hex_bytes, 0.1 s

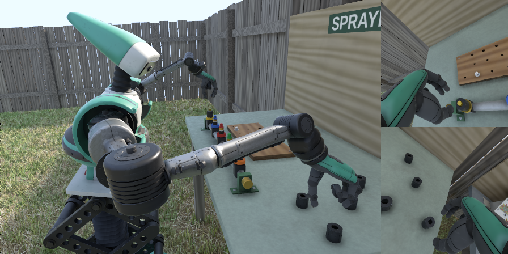R 309 368 529, 1 100 0, 100 -1 1, 52, tips 15 13 124, 24 80 125, 6 81 125, -10 40 67, -21 39 60. L 88 271 1385, 0 100 -1, -87 0 -49, 30, tips 15 -24 124, 24 -69 126, 6 -69 126, -10 -40 66, -22 -39 60. Base. Camera 485, -1 31 95, 100 5 0

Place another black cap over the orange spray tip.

8098518988067FE815738800800800800800800800800800800800800800800800800800800800800800B0C800800800800800800800800800800800800800800800800800800
